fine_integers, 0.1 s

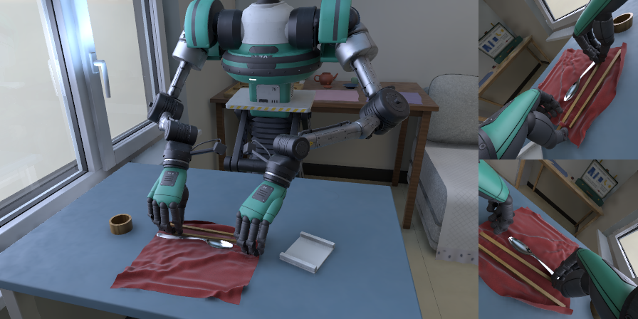R 567 -89 21, 1 2 -100, 100 5 1, 0, tips 14 42 124, 21 51 126, 4 49 124, -12 51 122, -28 53 109. L 563 89 15, 0 -3 -100, -91 42 -1, 30, tips 15 -24 124, 21 -69 125, 4 -69 125, -13 -70 122, -28 -72 109. Base. Camera 1180 264 478, -88 -29 -39, -30 95 -3
56685,-8861,2071,-21592,-22744,-267,0,1430,4198,12417,2074,5086,12554,388,4904,12388,-1239,5122,12177,-2807,5264,10891,56332,8939,1477,16860,-26293,335,2984,1512,-2430,12413,2103,-6906,12538,356,-6922,12506,-1290,-6988,12165,-2754,-7158,10881,0,0,0

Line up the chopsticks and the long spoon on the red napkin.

56576,-9264,1896,-21590,-22731,-246,0,1582,4840,12151,2030,4666,12382,384,4929,12433,-1240,5120,12179,-2800,5263,10893,56294,8926,1241,16861,-26287,344,3164,1579,-2354,12434,2100,-6887,12542,456,-6922,12506,-1288,-6994,12162,-2746,-7094,10883,5,-9,-2
